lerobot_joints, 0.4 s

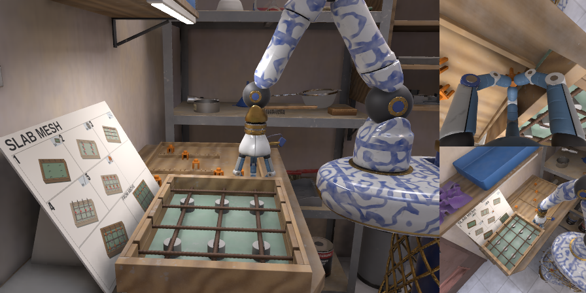R joints -2 24 -5 131 7 25 -97, 399 -9 31, 0 1 -100, 2 100 2, 8, tips 0 -11 132, 13 4 132, -11 5 132. Torso joints 527. Base. Camera 452 911 390, 5 -96 -26, -100 -5 1
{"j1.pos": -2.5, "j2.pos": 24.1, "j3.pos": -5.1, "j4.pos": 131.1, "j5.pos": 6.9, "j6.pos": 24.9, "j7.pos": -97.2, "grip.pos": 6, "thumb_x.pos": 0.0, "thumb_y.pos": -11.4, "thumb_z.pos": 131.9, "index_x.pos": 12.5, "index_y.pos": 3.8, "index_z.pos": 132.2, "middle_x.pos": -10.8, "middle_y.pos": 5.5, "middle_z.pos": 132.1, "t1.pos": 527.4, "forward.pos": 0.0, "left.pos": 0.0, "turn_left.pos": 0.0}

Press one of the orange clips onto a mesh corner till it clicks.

{"j1.pos": -5.5, "j2.pos": 23.0, "j3.pos": -7.7, "j4.pos": 131.0, "j5.pos": 7.6, "j6.pos": 26.2, "j7.pos": -96.7, "grip.pos": 7, "thumb_x.pos": 0.0, "thumb_y.pos": 5.5, "thumb_z.pos": 117.0, "index_x.pos": -14.4, "index_y.pos": -8.1, "index_z.pos": 107.3, "middle_x.pos": 14.2, "middle_y.pos": -8.4, "middle_z.pos": 107.2, "t1.pos": 526.8, "forward.pos": 0.0, "left.pos": 0.1, "turn_left.pos": 0.0}
